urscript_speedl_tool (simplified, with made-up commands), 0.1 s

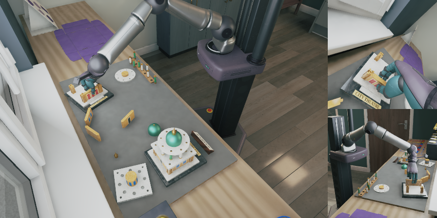R -361 726 813, -1 100 3, -77 -3 64, 11, tips 15 32 124, 24 58 126, 5 57 126, -10 43 56, -22 42 51. Base. Camera 798, 0 73 69, 100 1 0

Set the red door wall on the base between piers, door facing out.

speedl(in_tool([0.002, -0.002, -0.112, 0.00, 0.00, 0.00]), a=5)
rq_move(182)
set_thumb([0.000, -0.038, 0.000])
set_index([0.000, 0.039, -0.001])
set_middle([0.000, 0.045, -0.001])
set_ring([0.001, -0.013, 0.017])
set_little([-0.004, -0.010, 0.010])
set_base([0.000, 0.000, 0.00])
